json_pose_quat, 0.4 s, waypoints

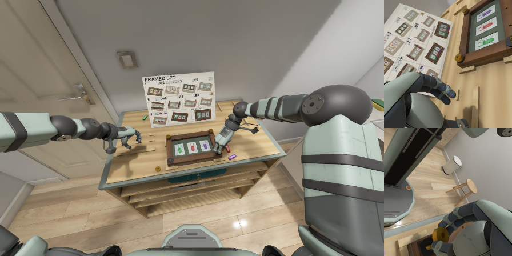R 460 -138 945, 0 1 -100, -65 76 0, 16, tips 12 26 104, 20 55 105, 6 54 104, -9 36 47. L 470 265 977, 0 0 -100, -82 57 0, 33, tips 12 -16 104, 20 -62 105, 5 -62 105, -8 -34 55. Base. Head 0 47. Camera 120 -1 1451, 69 0 -73, 0 -100 0
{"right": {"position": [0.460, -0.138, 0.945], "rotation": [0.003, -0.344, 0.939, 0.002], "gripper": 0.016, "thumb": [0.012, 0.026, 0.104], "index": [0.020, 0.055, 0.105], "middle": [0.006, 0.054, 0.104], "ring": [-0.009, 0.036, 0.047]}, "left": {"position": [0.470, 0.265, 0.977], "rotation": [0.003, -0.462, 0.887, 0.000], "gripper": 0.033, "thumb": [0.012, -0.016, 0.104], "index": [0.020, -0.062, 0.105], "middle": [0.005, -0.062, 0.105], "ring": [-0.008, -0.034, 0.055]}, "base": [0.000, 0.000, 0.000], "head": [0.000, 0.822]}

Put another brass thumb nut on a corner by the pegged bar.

{"right": {"position": [0.470, -0.136, 0.940], "rotation": [-0.003, -0.344, 0.939, 0.004], "gripper": 0.001, "thumb": [0.014, 0.046, 0.096], "index": [0.018, 0.044, 0.102], "middle": [0.005, 0.044, 0.100]}, "left": {"position": [0.480, 0.267, 0.971], "rotation": [-0.003, -0.461, 0.887, 0.003], "gripper": 0.034, "thumb": [0.013, -0.016, 0.104]}, "base": [0.002, 0.000, 0.001]}
